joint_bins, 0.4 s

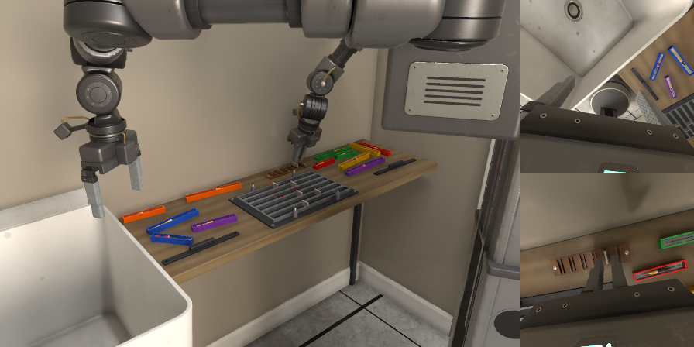R joints 66 65 -120 87 -25 -25 -38, 442 -571 40, 29 -20 -93, -55 -83 0, 15. L joints 92 15 -112 71 -70 9 147, 608 177 225, 0 0 -100, 0 -100 0, 110. Torso joints 845. Base. Camera 99 782 597, 31 -86 -41, -94 -33 -2

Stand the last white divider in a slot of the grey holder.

121 120 128 115 134 133 128 34 128 128 128 128 128 128 128 255 128 128 128 128
